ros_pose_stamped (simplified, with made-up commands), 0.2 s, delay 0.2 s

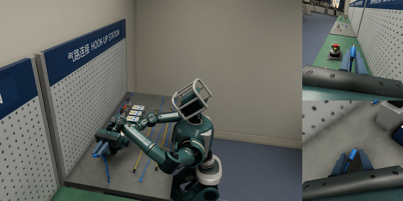R 628 66 20, 62 -36 -70, -49 -87 2, 36. L 439 600 467, 17 97 -18, 98 -18 -2, 12. Base. Camera 96 1319 1101, 15 -88 -44, -98 -18 3
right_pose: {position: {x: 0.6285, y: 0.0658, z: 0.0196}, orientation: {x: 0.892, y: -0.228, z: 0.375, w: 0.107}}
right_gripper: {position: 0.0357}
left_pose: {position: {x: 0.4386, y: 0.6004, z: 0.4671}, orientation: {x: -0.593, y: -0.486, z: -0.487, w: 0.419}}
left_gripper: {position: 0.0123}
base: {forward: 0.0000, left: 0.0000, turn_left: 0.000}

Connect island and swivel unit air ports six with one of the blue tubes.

right_pose: {position: {x: 0.6285, y: 0.0658, z: 0.0161}, orientation: {x: 0.892, y: -0.228, z: 0.375, w: 0.107}}
left_pose: {position: {x: 0.4387, y: 0.6002, z: 0.4673}, orientation: {x: -0.593, y: -0.486, z: -0.487, w: 0.419}}
left_gripper: {position: 0.0003}
base: {forward: 0.0001, left: 0.0000, turn_left: 0.000}
